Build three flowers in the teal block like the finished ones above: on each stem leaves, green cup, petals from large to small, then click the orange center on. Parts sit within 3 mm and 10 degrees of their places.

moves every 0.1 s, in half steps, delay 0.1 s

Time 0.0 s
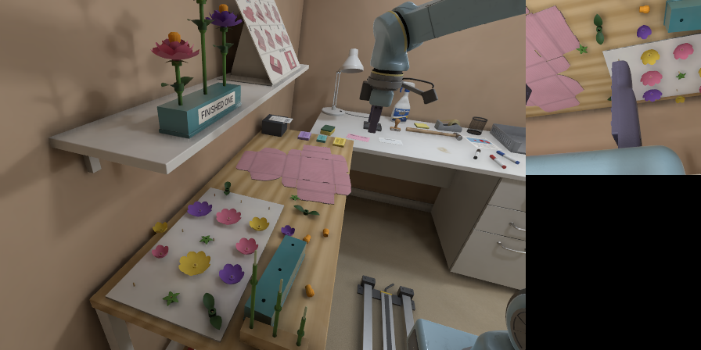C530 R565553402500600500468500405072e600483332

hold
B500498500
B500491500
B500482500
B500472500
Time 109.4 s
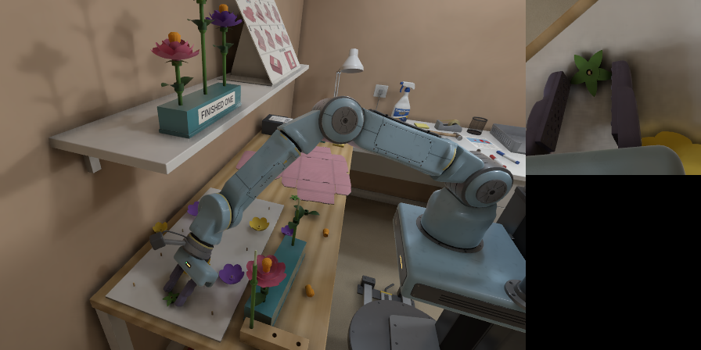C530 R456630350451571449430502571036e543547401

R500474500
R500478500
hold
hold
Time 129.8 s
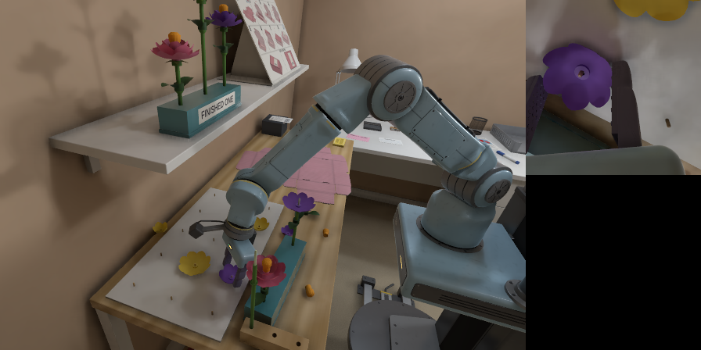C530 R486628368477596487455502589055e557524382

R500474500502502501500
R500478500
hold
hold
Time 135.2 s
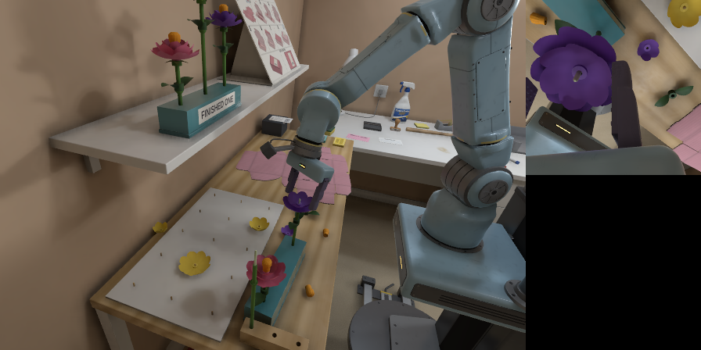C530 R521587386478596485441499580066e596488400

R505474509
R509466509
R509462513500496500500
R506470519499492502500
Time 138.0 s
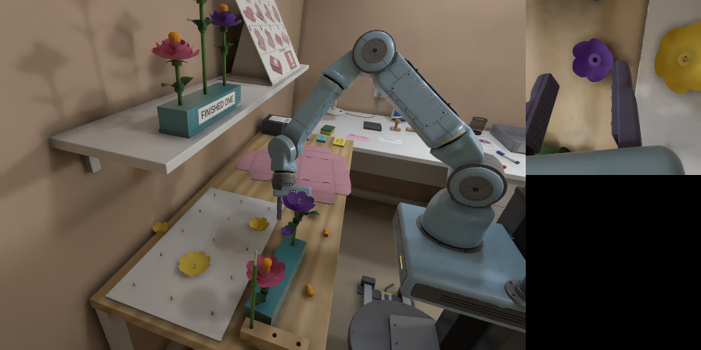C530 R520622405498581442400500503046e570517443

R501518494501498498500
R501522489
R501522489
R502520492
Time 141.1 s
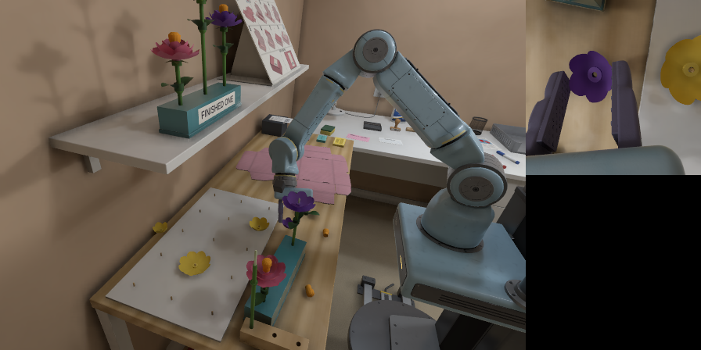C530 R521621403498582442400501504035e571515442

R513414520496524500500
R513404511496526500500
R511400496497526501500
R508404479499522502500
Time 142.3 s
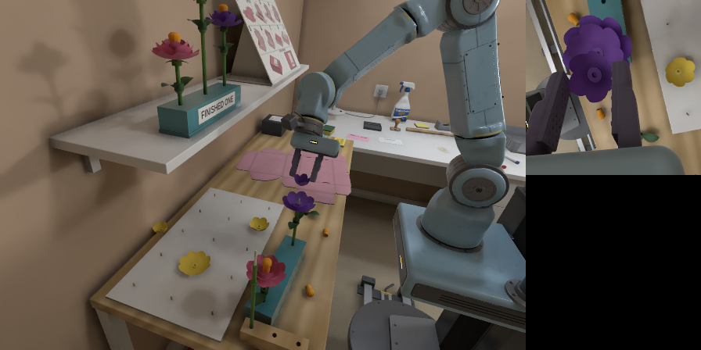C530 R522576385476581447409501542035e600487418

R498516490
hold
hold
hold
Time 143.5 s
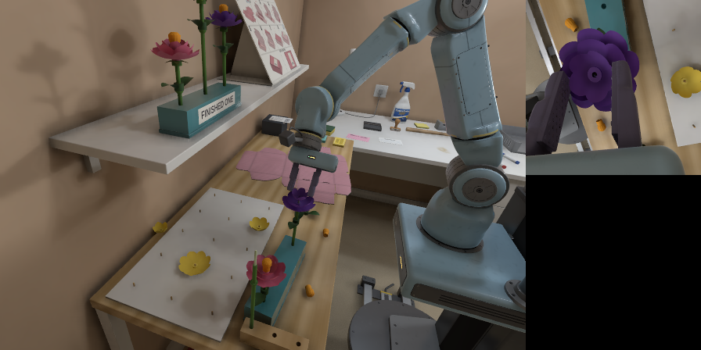C530 R522583382476582448409500542035e596490419

R497506501
R497506501
hold
R500502500
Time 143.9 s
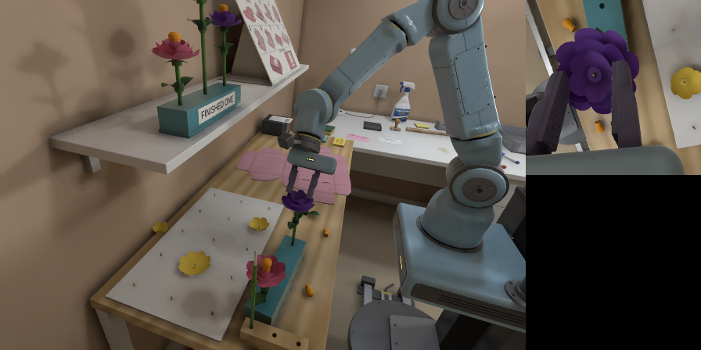C530 R521584382476582448409500542035e595490419

hold
hold
R500500500500500500504
hold
R500500500500500500510
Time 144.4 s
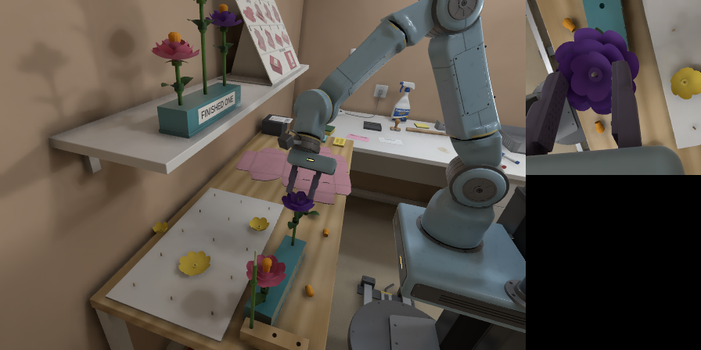C530 R521584382476582448409500542040e594490420

hold
hold
hold
hold
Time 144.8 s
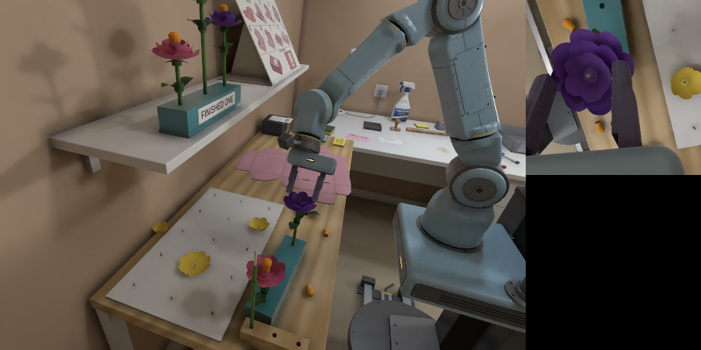C530 R521584382476582448409500542048e594490420

R497494505
R497488510
R503478517
R507474517
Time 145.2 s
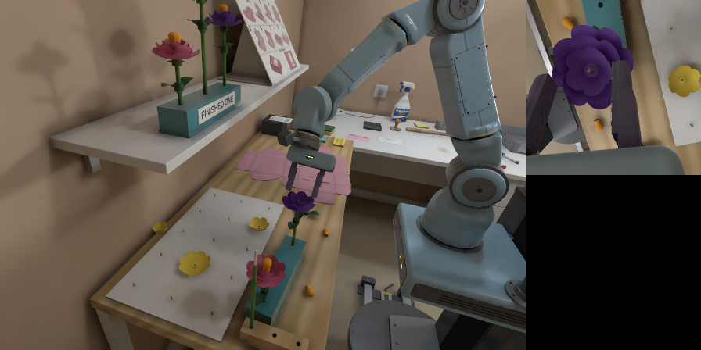C530 R521583383476582448409500542048e595490420

R505476507
R500482491504498497500
R496488471509494495500
R494494453513488495476
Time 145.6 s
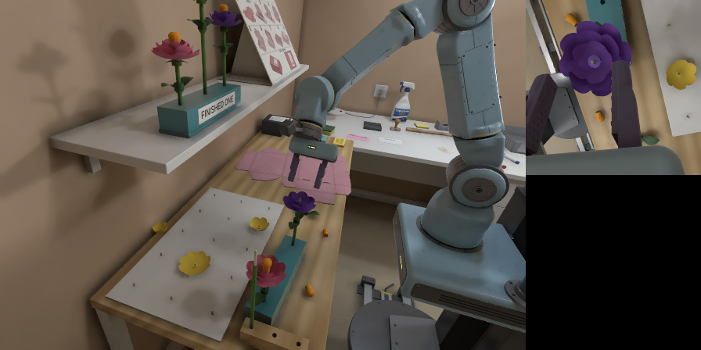C530 R522578384478583449409501541048e599488418

R493502437519484494500
R498512428524480492500
R510526431527480491500
R518540442527480491500
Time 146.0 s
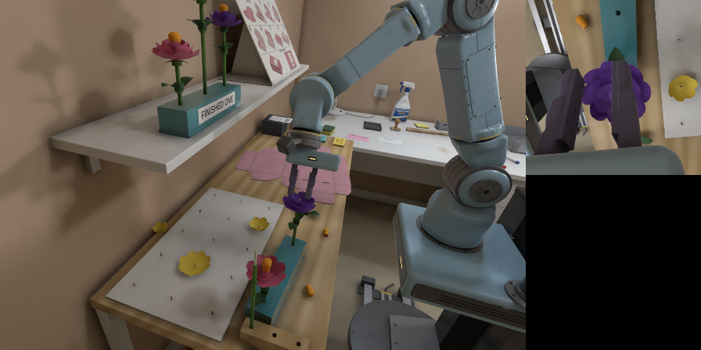C530 R521579370488591460404500529024e594489410

R523548453528480494500
R528556461529478496500
R529556463529478496500
R527558464529480496500
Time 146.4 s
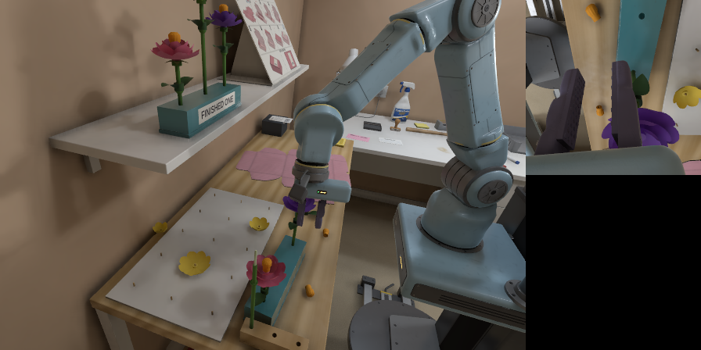C530 R527590360497598479401500513024e588492399

R521556466528480498500
R519558467530480499500
R514562471530480502500e474532436
R511564478528480503500
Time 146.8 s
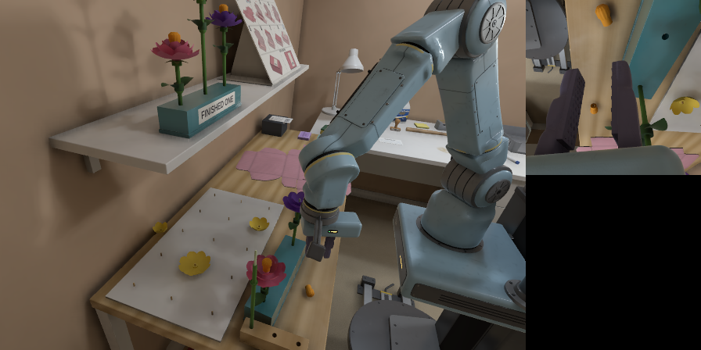C530 R531603352500600501400501497024e583497385

R508566488526482502500
R504566493523484503500
R503560499517488502500
R501552503511492501500
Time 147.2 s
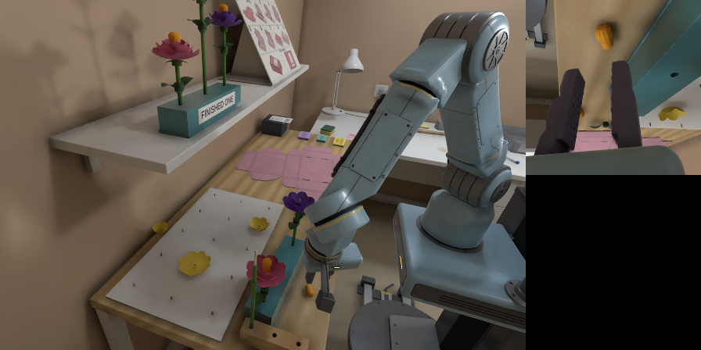C530 R533618350497598520401500484024e578505372

R501536503
R501520503502500501500
R501510503
hold
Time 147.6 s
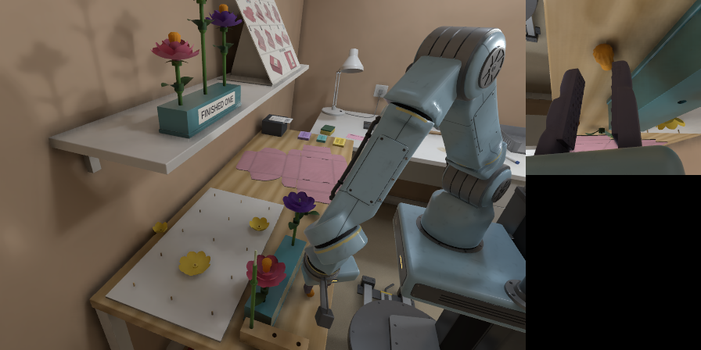C530 R533625351496597523402501482024e575510366

hold
hold
R497510501
R498522504
R497526505499500502500
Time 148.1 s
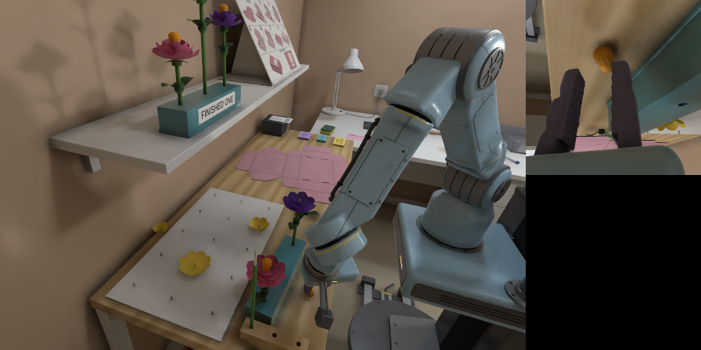C530 R532626351496597523402501482024e574511366

R500526504
R502522505
R501516503
R502510501
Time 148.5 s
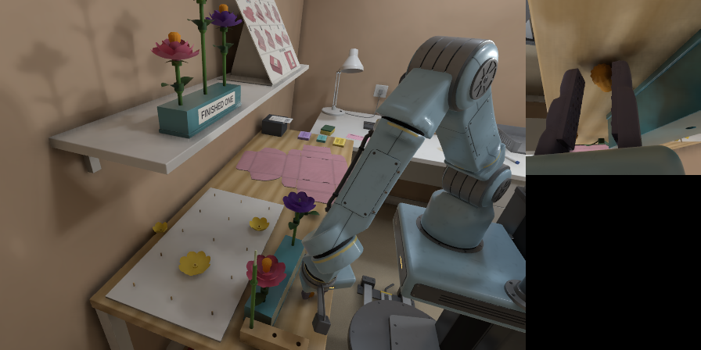C530 R532631352496597523402500482024e572514364

R504506502
hold
hold
R500500500500500500486
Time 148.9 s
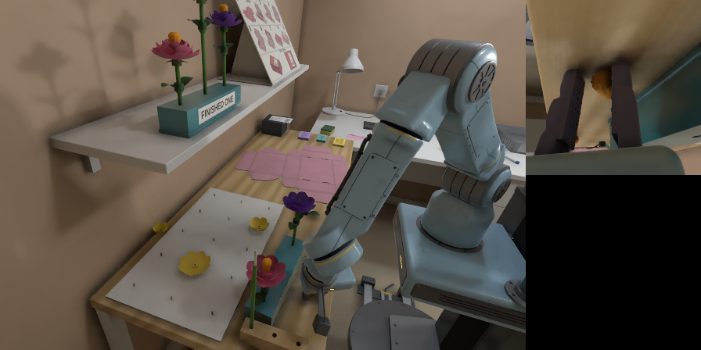C530 R533633352496597523402500482024e572515364

hold
hold
hold
R500498500
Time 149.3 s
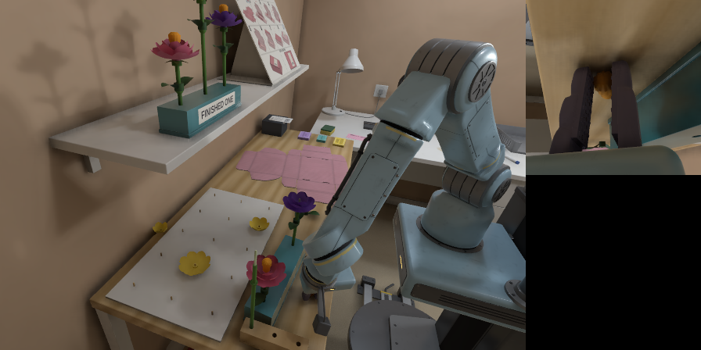C530 R533633352496597523402500482016e572515364

R500486500500500500493
R500474500
R500478500
hold
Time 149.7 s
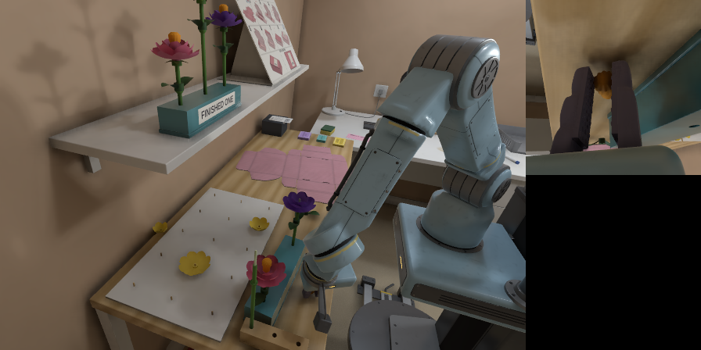C530 R533630352496597523402500482016e573513365

hold
hold
R500490500
R500476500
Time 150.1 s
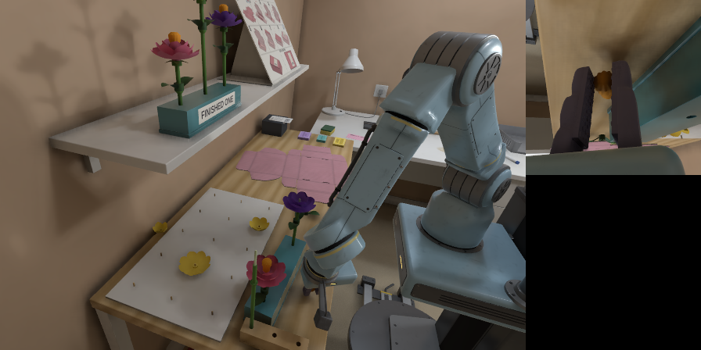C530 R533629352496597523402500482015e574512365

R502458501496502500500
R502442501489504499500
R502424505480508499500
R503412508472512497500e532444585
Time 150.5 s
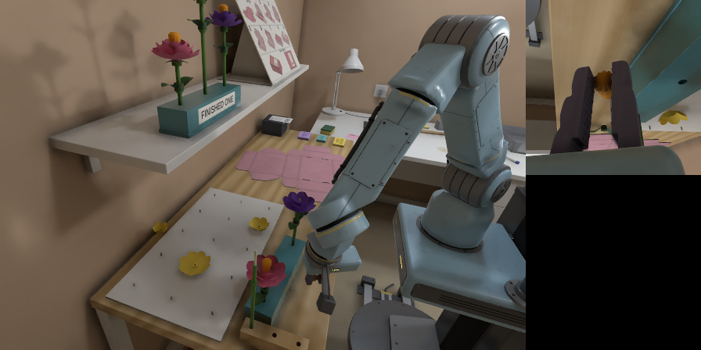C530 R533618352496598517401499484015e577507370

R505402516467514499500e542442595
R505406525468514502500e550446587
R507412530468512502500e556452581
R509422536466512501500
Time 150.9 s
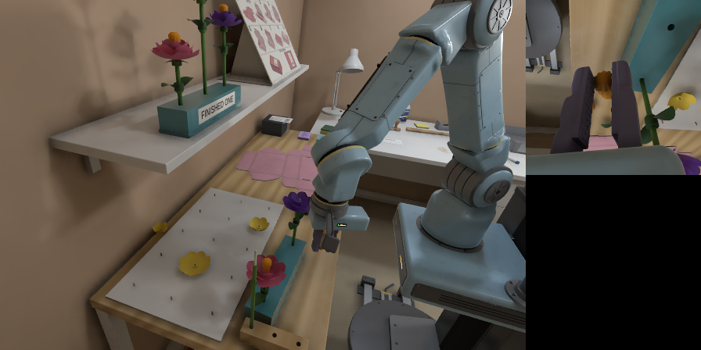C530 R534597356496600494400496495015e587494389

R510438534466512501500
R508446533465512503500
R508456529467512504500
R508460524466512506500
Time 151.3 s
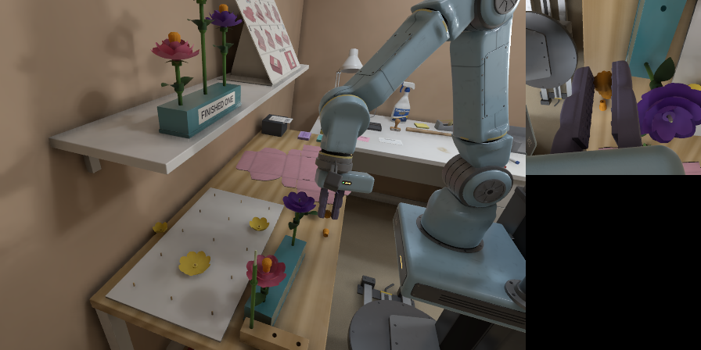C530 R537584364493595469400494506015e599487403

R506462519466510506500
R502464519466510506500
R498470517465510507500
R493474514467508508500
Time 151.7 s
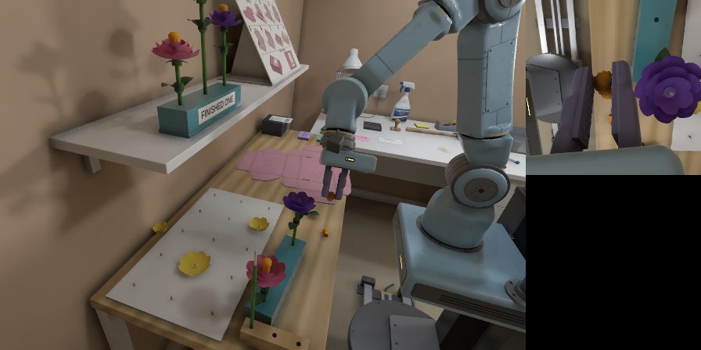C530 R538576368485584447402492516015e607484411

R487476518467508508500
R482478518466510510500
R478482518466510510500
R474486521468508511500
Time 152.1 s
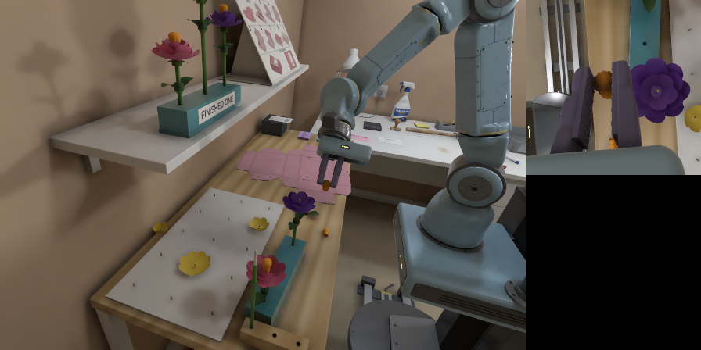C530 R534570372475566429404491525015e609484417

R471492522467508513500
R470498521467510513500
R470508521469510514500
R475516519473508514500
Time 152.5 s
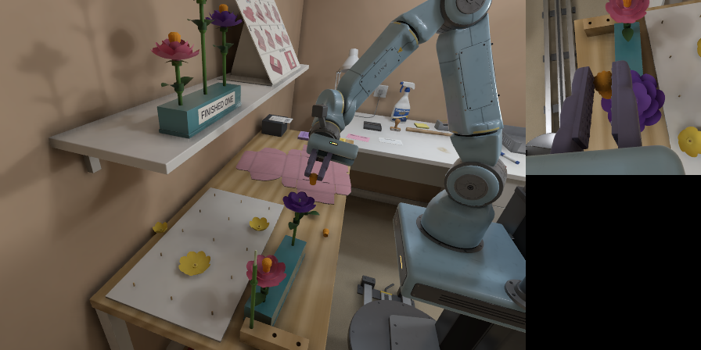C530 R528569376464544418407489535015e603488427

R481526515479506510500
R487534509486504506500
R494530504494502504500
R497520501
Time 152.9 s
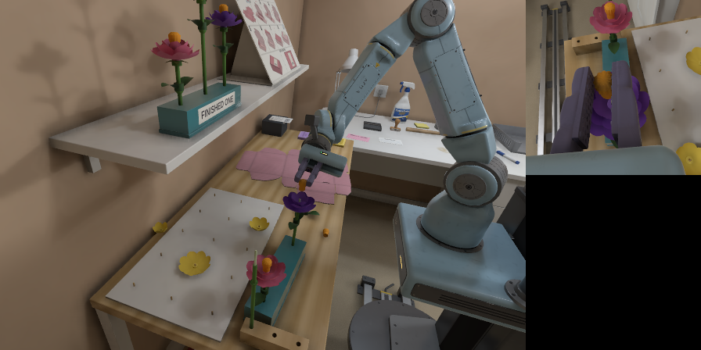C530 R524575379458530414409488540015e594496439

R500510500499500502500
hold
hold
hold
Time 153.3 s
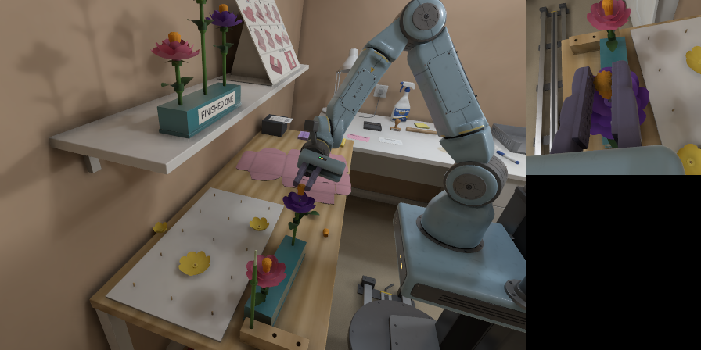C530 R524577379458529414409488540015e592498442

R498504499504500500500
R498510499508500502500
R501512498506500501500
R501512498
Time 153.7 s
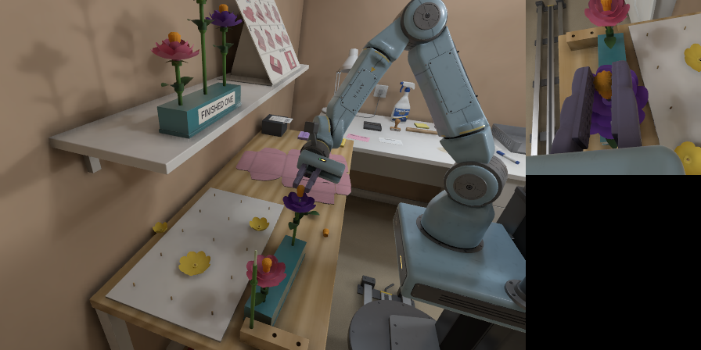C530 R524578379458532415409486540015e592498441

R500512500
R500512500
R499510502
R499510502498500499500
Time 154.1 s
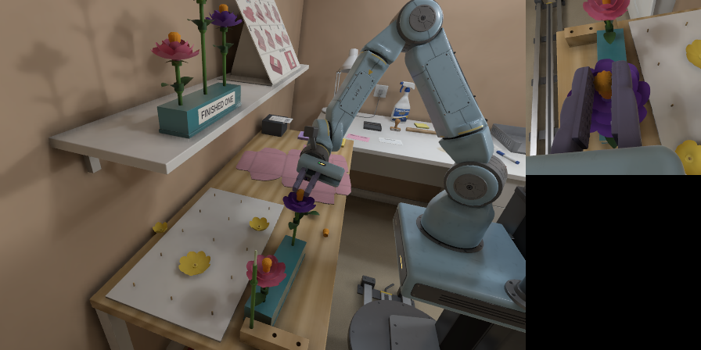C530 R524581379458532415409486540015e590499441

R499510502
R499510502
R500510500
R500510500
